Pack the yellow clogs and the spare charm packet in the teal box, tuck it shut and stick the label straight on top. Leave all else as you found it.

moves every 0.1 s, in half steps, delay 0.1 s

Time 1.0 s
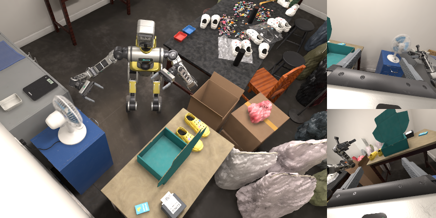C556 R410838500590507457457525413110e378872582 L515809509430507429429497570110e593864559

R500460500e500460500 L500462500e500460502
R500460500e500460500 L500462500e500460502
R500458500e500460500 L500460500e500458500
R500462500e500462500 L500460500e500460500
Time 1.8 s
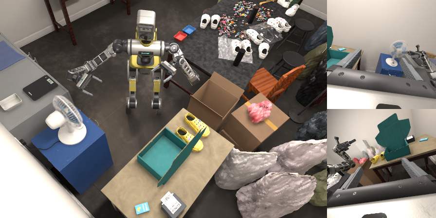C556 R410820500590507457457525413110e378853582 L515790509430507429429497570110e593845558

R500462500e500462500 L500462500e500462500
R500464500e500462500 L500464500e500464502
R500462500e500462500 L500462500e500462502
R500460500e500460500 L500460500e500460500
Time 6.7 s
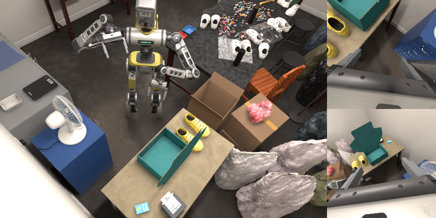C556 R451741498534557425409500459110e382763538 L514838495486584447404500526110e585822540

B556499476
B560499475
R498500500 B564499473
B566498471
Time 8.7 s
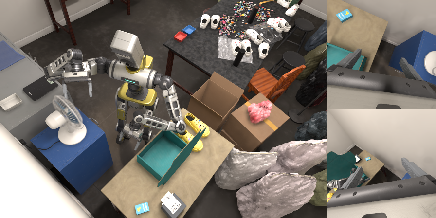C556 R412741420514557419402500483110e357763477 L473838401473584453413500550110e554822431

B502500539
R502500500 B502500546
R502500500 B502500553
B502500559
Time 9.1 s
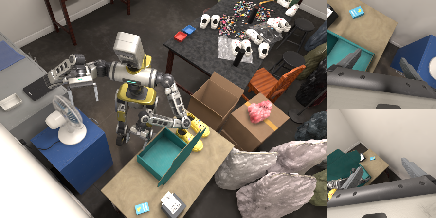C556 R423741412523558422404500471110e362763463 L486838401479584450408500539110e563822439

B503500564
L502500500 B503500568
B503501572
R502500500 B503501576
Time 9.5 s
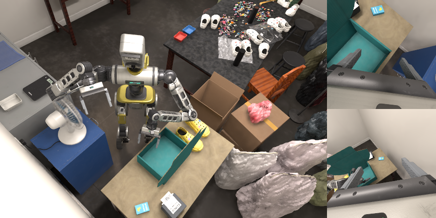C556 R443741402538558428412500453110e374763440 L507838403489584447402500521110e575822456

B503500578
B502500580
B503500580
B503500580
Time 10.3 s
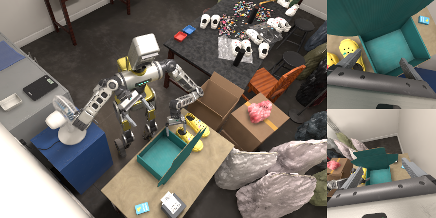C556 R499741396568558454444500417110e420763397 L555838427515584448404500472110e589822506

B502501566
B502500562
B502500557
B502500550
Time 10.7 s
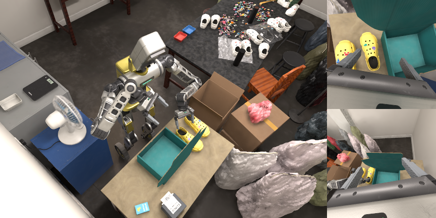C556 R523741402576558469463500407110e445763386 L570838444526584452412500453110e588822529

R498500500 B502500543
B501500536
L498500498 B501500528
B501500520
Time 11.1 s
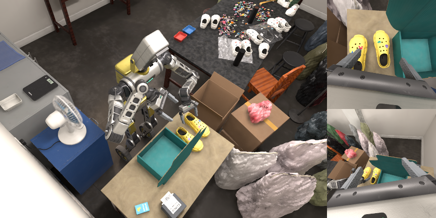C556 R537741408579558480476500403110e462763382 L579838457532584456419500441110e584822543

R500500498 B501500512
R498500498 L500500498
hold
hold
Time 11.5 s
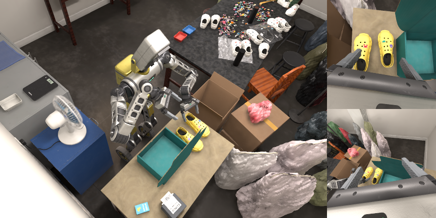C556 R541741410580558483480500402110e467763381 L581839460534584457422500438110e583822547

hold
L500504498
L498518490500496500500
L495538478502490502500
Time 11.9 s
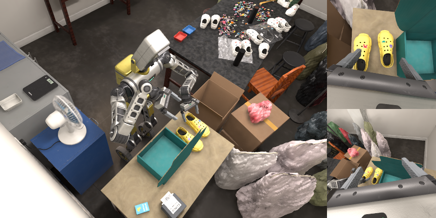C556 R541741410580558483480500402110e467763381 L581839460534584457422500437110e582822545

L492560466502484502500e493510468
L492574460502482502500e492510462
L492572460502482502500e492508460
L490568462502484502500e496500458
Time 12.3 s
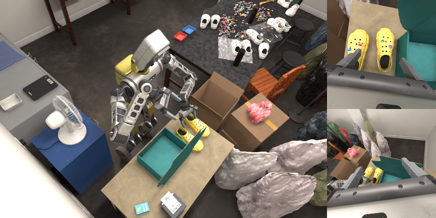C556 R541741410580558483480500402110e467763381 L579851453537585462429500430110e581825540

L493554468500486500500e502492464
L495542478500488500500e503492470
L497528486500492502500e503492480
L498516490e503494488
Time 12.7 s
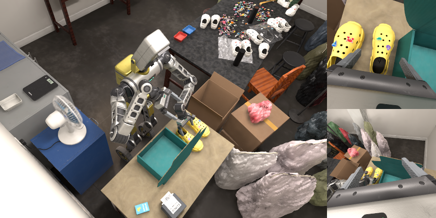C556 R541741410580558483480500402110e467763381 L577865446541586468438500422110e580823530

L500506496e502496494
L500502500500500500500e500498498
hold
hold
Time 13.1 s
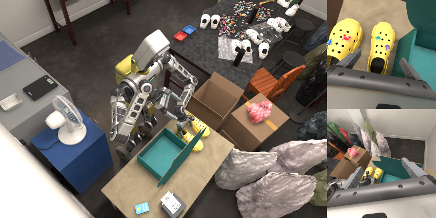C556 R541741410580558483480500402110e467763381 L577866445541586468439500421110e581823530

L500518498
L502538498
L504554496e492510500
L506564494e498500494
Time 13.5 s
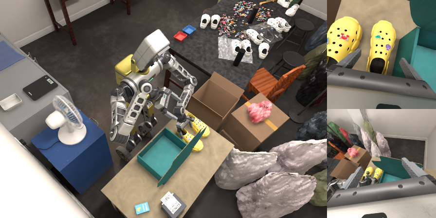C556 R541741410580558483480500402110e467763381 L578870445540586468439500421110e580824530

L506568496e496502494
L506564496
L502548496500502500500
L502530498
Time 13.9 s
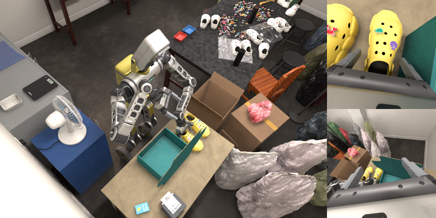C556 R541741410580558483480500402110e467763381 L579886443541586468438500421110e578826529

L502514500
L500504500
hold
L500500500500500500492
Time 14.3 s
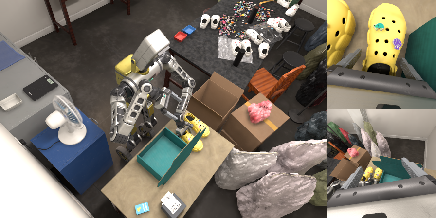C556 R541741410580558483480500402110e467763381 L579889443540586468438500422110e577827529

hold
L500500500500500500492
L500500500500500500492
L500500500500500500492
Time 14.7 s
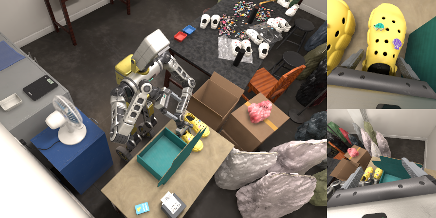C556 R541741410580558483480500402110e467763381 L579889443540586468438500422094e577827529

L500500500500500500492
L500500500500500500492
L500500500500500500492
hold
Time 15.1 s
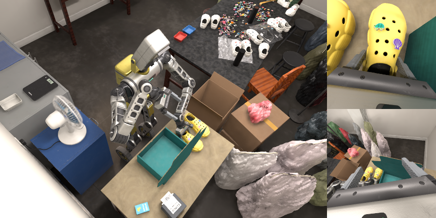C556 R541741410580558483480500402110e467763381 L579889443540586468438500422084e577827529

hold
L500500500500500500492
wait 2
L490474510
L479444521
L473418529
L467404533
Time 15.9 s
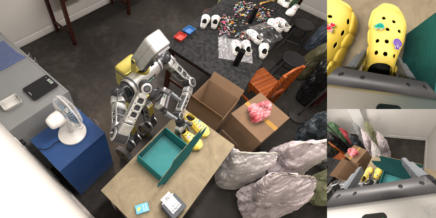C556 R541741410580558483480500402110e467763381 L577883446540586468438500422083e579826531

L464398534
L465402532502502500500e528462497
L465416518500510500500e531452485
L464434502500520500500e523462485
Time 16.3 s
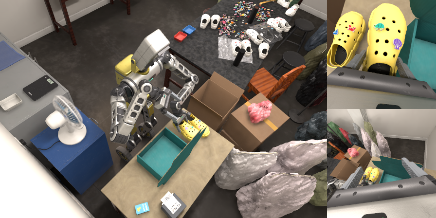C556 R541741410580558483480500402110e467763381 L569861453540586468437500422083e584820533

L465460478500534500500e513474483
L464482460500548500500
L462494450500554500500
L462496446500556500500
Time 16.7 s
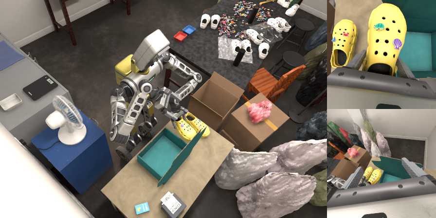C556 R541741410580558483480500402110e467763381 L561852449531586459420500440083e587813529

L462498446500558500500
L462500446498558500500
L467500442498558500500
L473502437500558500500
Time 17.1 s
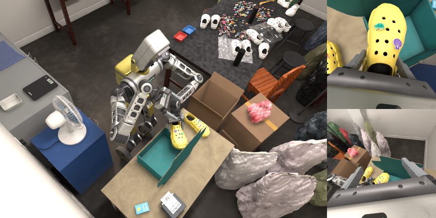C556 R541741410580558483480500402110e467763381 L553852437510586450402500481083e588810524

L483504423500558500500
L494506414498558500500
L502506406498556500500
L508508404500554500500
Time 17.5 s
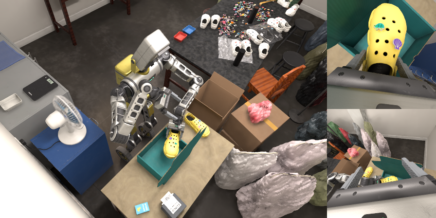C556 R541741410580558483480500402110e467763381 L549853421487586451403500525083e586805513

L510506414500548500500
L507506430498540500500
L504504454498526500500
L503502474498516500500
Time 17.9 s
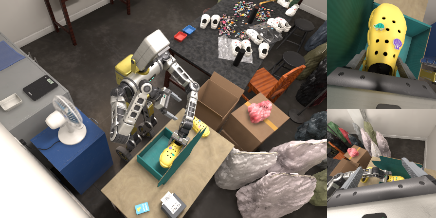C556 R541741410580558483480500402110e467763381 L550855402470586459419499559083e576803496

L503500488
hold
hold
L498524502
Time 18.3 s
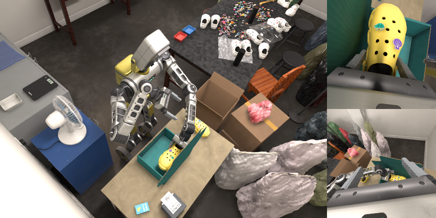C556 R541741410580558483480500402110e467763381 L550855398467586460423500564083e572802492

L498550502
L498572500500502500500
L498582500
L500588502
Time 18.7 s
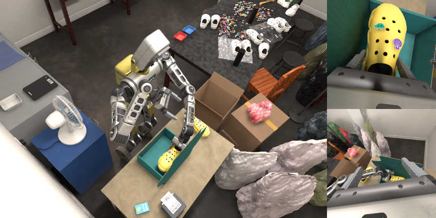C556 R541741410580558483480500402110e467763381 L550865398467586461424500565083e569806491

L500586502
L500570500
L500552498
L500532500
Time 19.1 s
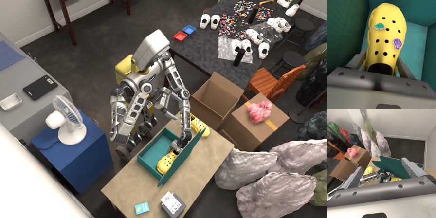C556 R541741410580558483480500402110e467763381 L550883399466586461424500565083e560813488

L500516500
hold
hold
hold
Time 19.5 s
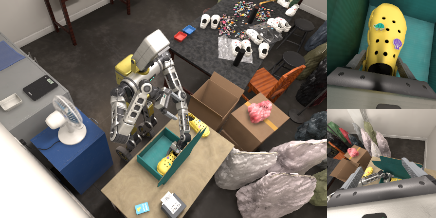C556 R541741410580558483480500402110e467763381 L550888399467586461424500565083e555814486

hold
L500500500500500500514
L500500500
hold
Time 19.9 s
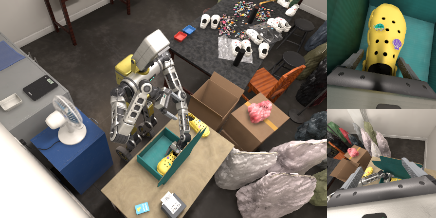C556 R541741410580558483480500402110e467763381 L550888399467586461424500565097e555814486

hold
L502486502
L502458502
L504428504
L506406506
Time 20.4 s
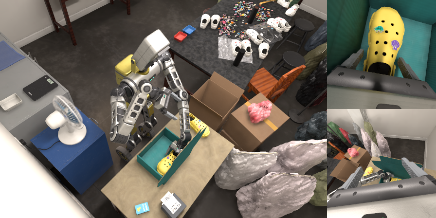C556 R541741410580558483480500402110e467763381 L550881399467586461424500565097e563812490

L505400512502496500500
L505404520502492500500
L508424538500482500500
L511448563500466502500
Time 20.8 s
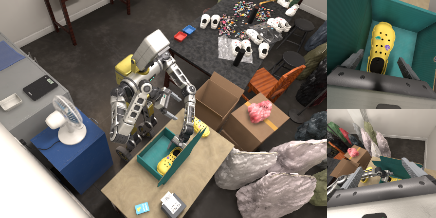C556 R541741410580557483480500402110e467763381 L552862402469586460422500562097e573805495

L514468583500454502500
L514480597500448502500e552500596
L516488601500446502500
L520492599500446500500
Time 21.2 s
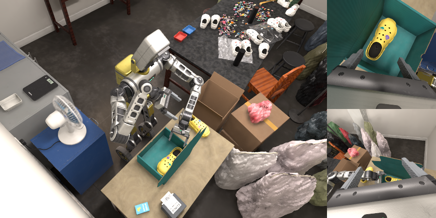C556 R541741410580558483480500402110e467763381 L555854419483586452406500534097e587803514

L530500595500446500503
L544510592502448502500
L558518589502450502500
L568524585502450500500
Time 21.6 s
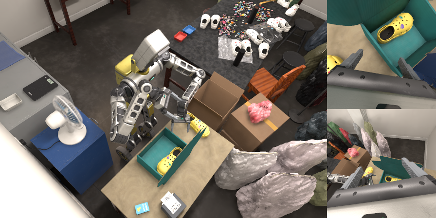C556 R541741410580558483480500402110e467763381 L564854443506586449401500489100e592806538

L572528581500452500505
L574530581500452500500e493500576
L574530581502452500500e491496570
L571528579502454500500e489496564
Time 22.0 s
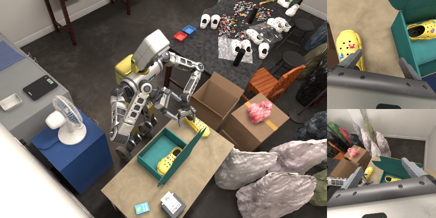C556 R541741410580558483480500402110e467763381 L578859459522586454410500457105e591806552

L563526571500460500504e488496554
L552520556500468498500e490496542
L536514542500476498500
L523510527500484500500
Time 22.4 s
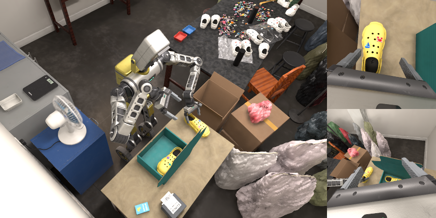C556 R541741410580558483480500402110e467763381 L592864474535586462427500432109e589805564

L513504515500492500500
hold
hold
hold
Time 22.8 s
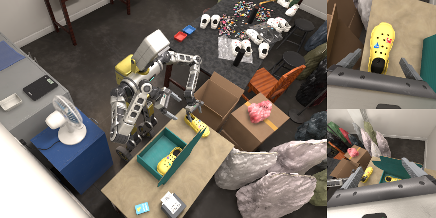C556 R541741410580558483480500402110e467763381 L596866478538586465433500426109e588805567

hold
L500520498
L502540496
L502554494500498500500
L504564494
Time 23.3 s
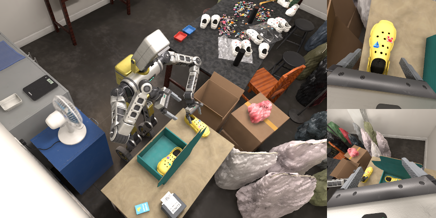C556 R541741410580558483480500402110e467763381 L596871477538586465433500426109e587807566

L504568494
L504564494
L502550496e495516484
L500532498
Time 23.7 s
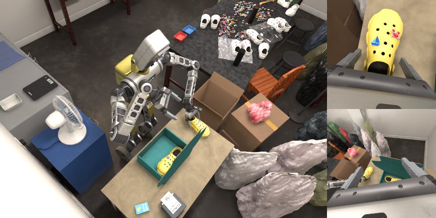C556 R541741410580558483480500402110e467763381 L597886476538586466433500426109e585814563

L500514498500500500500
hold
hold
L502500500500498500492
hold
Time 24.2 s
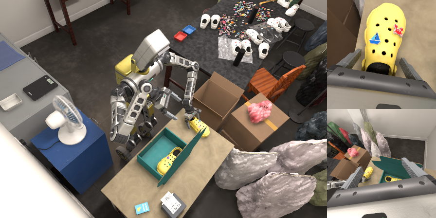C556 R541741410580558483480500402110e467763381 L597889476538586466433500426109e585815561

L500500500500500500492
L500498500500500500492
L500498500500500500492
L500500500500500500492
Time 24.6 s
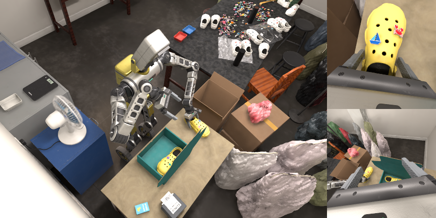C556 R541741410580558483480500402110e467763381 L597889476539586466434500425093e585815561

L500500500500500500492
L500500500500500500492
hold
hold
L500500500500500500492
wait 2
L494472506
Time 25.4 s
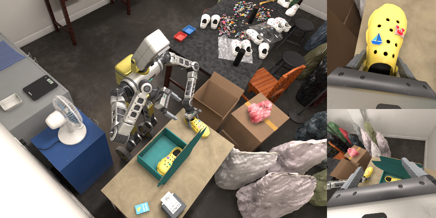C556 R541741410580558483480500402110e467763381 L597889476539586466434500425083e585815561

L485440511
L481414515
L477400519
L475394517500502500500e513454525
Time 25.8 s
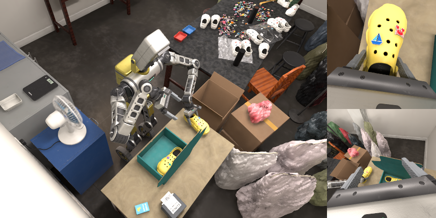C556 R541741410580558483480500402110e467763381 L594877478539586466434500425083e586811565

L473400513500504500500e513456517
L466418494500514500500
L457440472500526500500
L446466448500540500500
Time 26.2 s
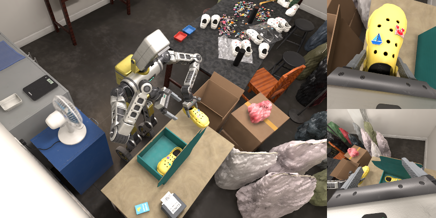C556 R541741410580558483480500402110e467763381 L588856480537586464430500429083e588802569

L437486429500550500500
L434496419500554500500
L432500417500556500500e513508429
L430500419498556500500e511500426
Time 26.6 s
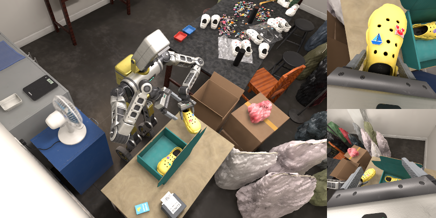C556 R541741410580558483480500402110e467763381 L575852466522586454409500458083e591804558

L430498419498556502500
L430500419498556502500
L428502419498556500500
L426504419500554500500
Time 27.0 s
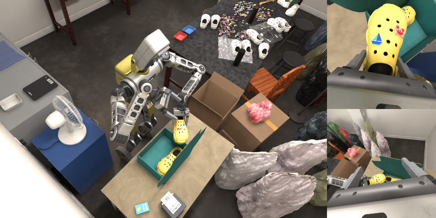C556 R541741410580558483480500402110e467763381 L559852448500586449400500500083e592804540

L424506419500552500500
L424506419498550500500
L427506421498548500500
L437506433498542500500
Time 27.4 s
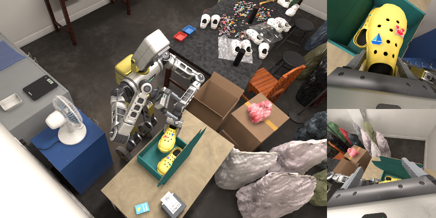C556 R541741410580558483480500402110e467763381 L540853427477586454410500544083e586805513

L448506446498534500500
L466504464500524500500
L481500479500514500500
L492500490
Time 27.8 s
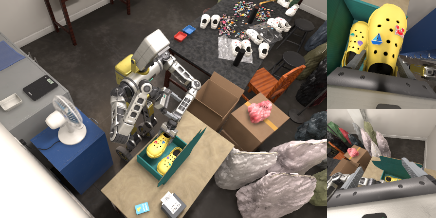C556 R541741410580558483480500402110e467763381 L530855418468586461422500563083e580805503

hold
hold
hold
hold
L500522502
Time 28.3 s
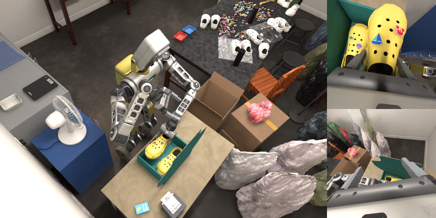C556 R541741410580558483480500402110e467763381 L529855416467586461424500565083e579805502

L502548500
L502570500498500502500
L500584500
L500590500
